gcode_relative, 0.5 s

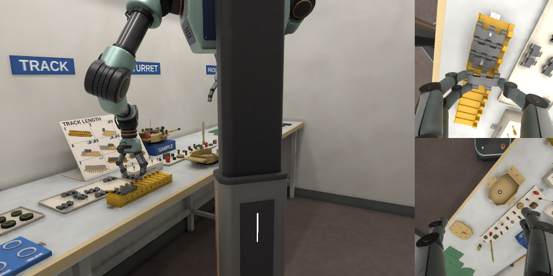R 608 -126 338, 0 0 -100, 0 100 0, 126, tips 0 -75 146, 12 74 147, -12 74 147. L 228 352 85, -1 -1 -100, 51 86 -1, 46, tips 0 32 145, 12 -35 147, -12 -27 146. Base. Camera -902 309 441, 96 -22 -20, -23 -97 -3

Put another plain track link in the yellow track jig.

T1 G91 G1 X0.1 Y-0.3 Z-0.1
T2 G91 G1 X-3.6 Y-4.7 Z-16.1 A-0.1 B0.1 C-6.0 S31.9
